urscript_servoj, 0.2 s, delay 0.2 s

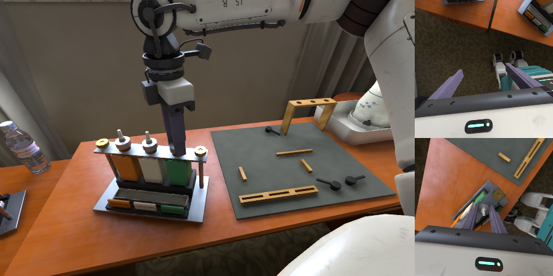R joints 131 33 -119 97 -57 84 147, 453 -171 160, 0 -1 -100, -100 7 0, 33. L joints 6 138 33 100 -32 109 -147, 281 301 366, 0 0 -100, 0 -100 0, 128. Torso joints 209. Base. Head -34 37. Camera 142 -48 432, 66 -44 -61, -56 -83 0
servoj([2.2901, 0.5821, -2.0804, 1.6931, -1.0007, 1.4578, 2.5628]) # right
rq_move(189) # right
servoj([0.1112, 2.4009, 0.5761, 1.7386, -0.5597, 1.9042, -2.5697]) # left
rq_move(0) # left
set_torso([0.209])
set_base([0.000, 0.000, 0.0000])
set_head([-0.5932, 0.6520])

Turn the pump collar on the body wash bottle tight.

servoj([2.2920, 0.5811, -2.0830, 1.6931, -0.9991, 1.4562, 2.5804]) # right
rq_move(159) # right
set_base([0.000, 0.000, -0.0001])
set_head([-0.5916, 0.6516])
